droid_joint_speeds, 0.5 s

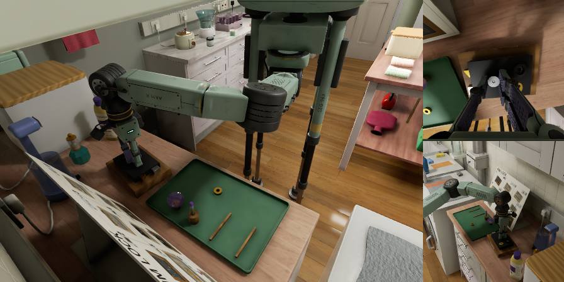R joints -5 104 84 89 76 97 -56, 641 -357 72, 0 0 -100, -49 -87 0, 21. Torso joints 554. Base. Camera 1054 85 549, -72 -33 -61, -38 93 -6

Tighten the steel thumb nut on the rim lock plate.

[0.01, -0.10, -0.10, 0.01, 0.10, 0.10, 2.18, 0.89, 0.000, 0.000, 0.000, 0.000]
